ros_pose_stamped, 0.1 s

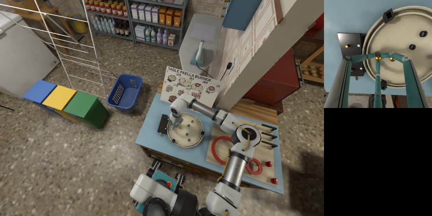R 464 115 849, -1 -1 -100, -28 -96 1, 23, tips 0 -18 199, 15 9 199, -16 9 200. Base. Camera 109 27 1798, 42 23 -88, 47 -88 0
pose: {position: {x: 0.4640, y: 0.1145, z: 0.8490}, orientation: {x: 0.990, y: -0.141, z: -0.005, w: 0.006}}
gripper: {position: 0.0226}
thumb: {thumb_x: 0.0000, thumb_y: -0.0177, thumb_z: 0.1993}
index: {index_x: 0.0152, index_y: 0.0086, index_z: 0.1993}
middle: {middle_x: -0.0157, middle_y: 0.0088, middle_z: 0.1996}
base: {forward: 0.0000, left: 0.0000, turn_left: 0.000}

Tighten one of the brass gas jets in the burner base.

pose: {position: {x: 0.4645, y: 0.1144, z: 0.8488}, orientation: {x: 0.980, y: 0.197, z: -0.009, w: 0.006}}
gripper: {position: 0.0227}
thumb: {thumb_x: 0.0000, thumb_y: -0.0175, thumb_z: 0.1993}
index: {index_x: 0.0146, index_y: 0.0080, index_z: 0.1992}
middle: {middle_x: -0.0151, middle_y: 0.0086, middle_z: 0.1992}
base: {forward: -0.0001, left: 0.0000, turn_left: 0.000}
